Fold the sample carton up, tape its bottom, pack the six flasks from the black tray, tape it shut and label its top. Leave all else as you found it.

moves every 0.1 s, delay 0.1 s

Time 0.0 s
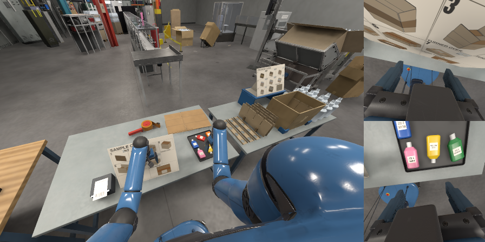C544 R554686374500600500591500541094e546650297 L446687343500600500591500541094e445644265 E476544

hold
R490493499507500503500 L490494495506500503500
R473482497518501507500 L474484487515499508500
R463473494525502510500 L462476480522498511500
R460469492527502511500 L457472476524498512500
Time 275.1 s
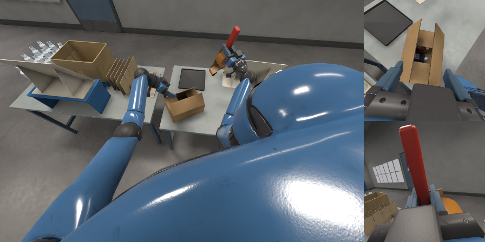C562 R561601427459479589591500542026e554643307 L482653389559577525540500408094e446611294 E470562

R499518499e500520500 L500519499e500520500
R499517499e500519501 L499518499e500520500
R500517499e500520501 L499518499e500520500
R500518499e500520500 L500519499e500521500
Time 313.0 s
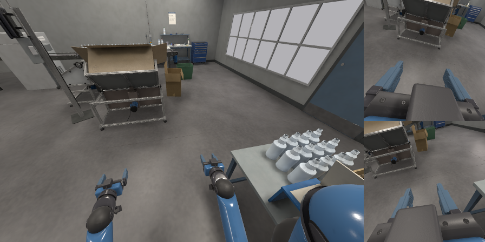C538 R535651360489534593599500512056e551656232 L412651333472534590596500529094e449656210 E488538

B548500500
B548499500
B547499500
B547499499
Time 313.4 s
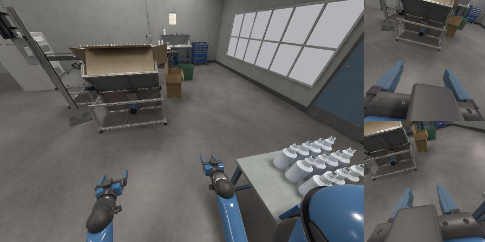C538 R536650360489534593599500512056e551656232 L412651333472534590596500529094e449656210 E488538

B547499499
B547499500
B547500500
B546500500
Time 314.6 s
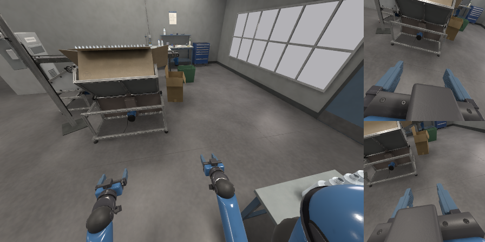C538 R535651360489534593599500512056e551656232 L412651333472534590596500529094e449656210 E488538

B540500500
B539499500
B538499500
B537499500
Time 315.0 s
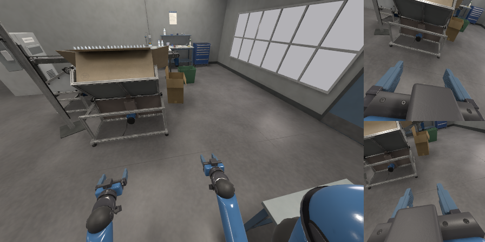C538 R536651360489534593599500512056e551656232 L412651333472534590596500529094e450656209 E488538

B536500499
B535500499
B533500500
B532499500
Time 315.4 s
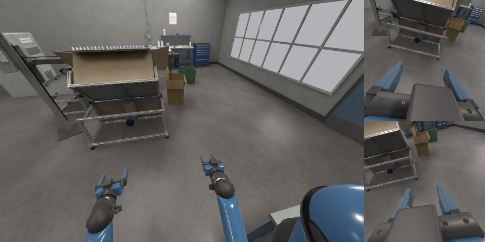C538 R535651360489534593599500512056e551656231 L412651333472534590596500529094e449656209 E488538

B531499500
B530500500
B528500500
B527499500
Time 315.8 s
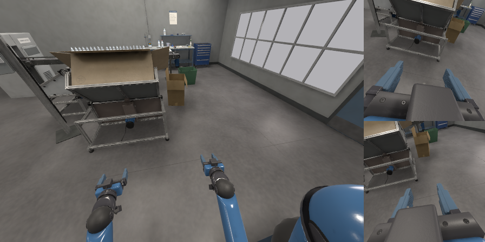C538 R535651360489534593599500512056e551656231 L412651333472534590596500529094e449656209 E488538

B526499500
B524500500
B522500500
B521500500
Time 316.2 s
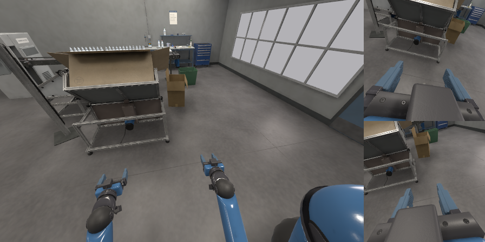C538 R535651360489534593599500512056e551656231 L412651333472534590596500529094e449656208 E488538

B520500500
B518500500
B516499500
B514499500
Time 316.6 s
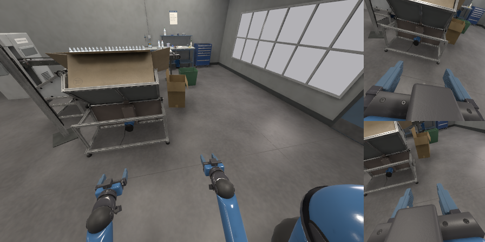C538 R536651360489534593599500512056e551656230 L412651333472534590596500529094e450656208 E488538

B513500500
B512500499
B510500499
B508500500
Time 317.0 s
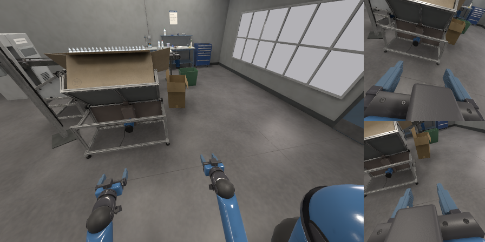C538 R535650360489534593599500512056e551656230 L412651333472534590596500529094e450656208 E488538

B506500500
B505500500
hold
hold
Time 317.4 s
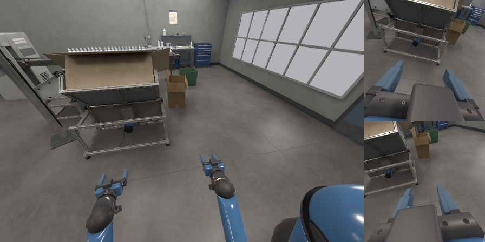C538 R535651360489534593599500512056e551656230 L412651333472534590596500529094e450656208 E488538

B501500499
B504500497
B506500494
B508500490
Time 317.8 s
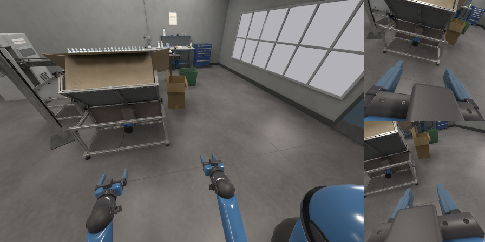C538 R535650360489534593599500512056e551656231 L412651334472534590596500529094e450656209 E488538

B511500488
B513500485
B515499482
B517499480
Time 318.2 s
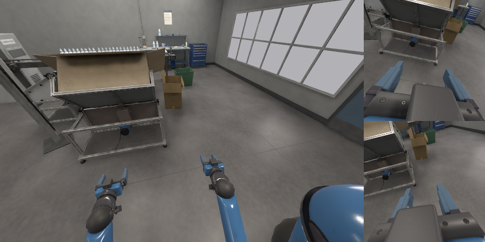C538 R535650360489534593599500512056e551656230 L412651333472534590596500529094e450656209 E488538

B520500478
B522500475
B524499472
B527499470
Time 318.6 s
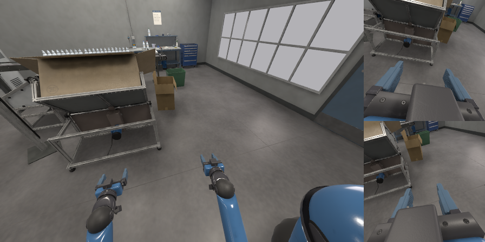C538 R535650360489534593599500512056e551656231 L412651333472534590596500529094e449656210 E488538

B529499467
B530499465
B532499463
B534499462
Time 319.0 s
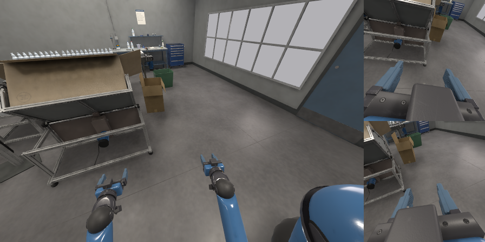C538 R535651360489534593599500512056e551656231 L412651333472534590596500529094e449656210 E488538

B535499460
B536499458
B539498455
B540498454
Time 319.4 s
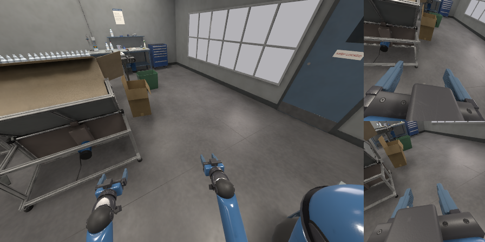C538 R536650360489534593599500512056e551656231 L412651333472534590596500529094e449656211 E488538

B541498453
B542498452
B543498451
B544498449
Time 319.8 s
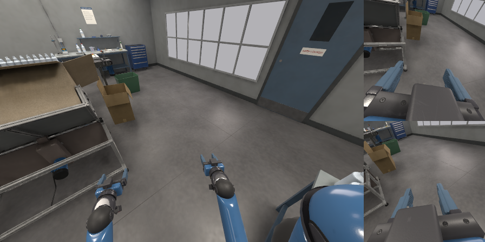C538 R536650360489534593599500512056e551656231 L412651333472534590596500529094e449656211 E488538

B545498448
B545498448
B546498447
B547498447
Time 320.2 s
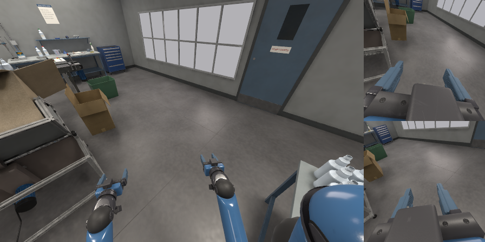C538 R536650360489534593599500512056e551656231 L412651333472534590596500529094e449656211 E488538

B547498447
B547497446
B546497446
B546498447
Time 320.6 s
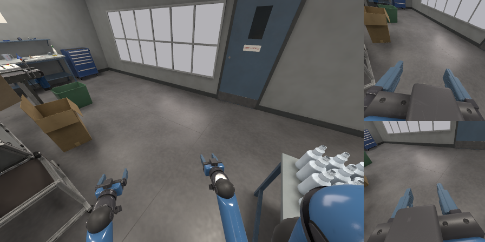C538 R536650360489534593599500512056e551656231 L412651333472534590596499529094e449656211 E488538

B546498447
B546498447
B545498448
B545498449
